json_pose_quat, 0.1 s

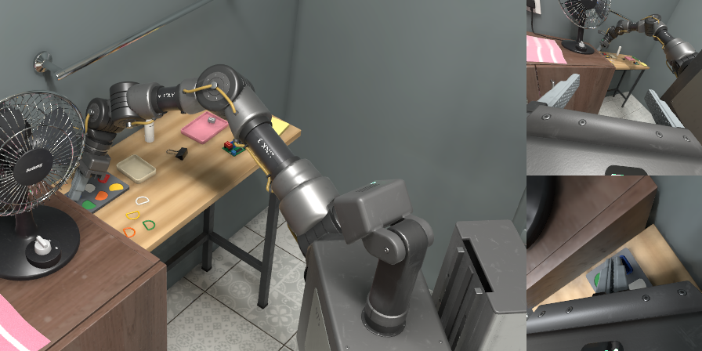R 578 -634 25, 40 28 -87, 39 -91 -12, 2. L 372 81 202, 11 -99 -11, -99 -12 11, 110. Camera 401 718 1252, -14 -74 -65, -99 12 8
{"right": {"position": [0.578, -0.634, 0.025], "rotation": [0.105, -0.951, -0.181, -0.229], "gripper": 0.002}, "left": {"position": [0.372, 0.081, 0.202], "rotation": [0.474, 0.580, -0.465, 0.472], "gripper": 0.110}}

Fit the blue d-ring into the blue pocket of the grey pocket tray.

{"right": {"position": [0.577, -0.636, 0.024], "gripper": 0.000}, "left": {"position": [0.372, 0.081, 0.203]}}
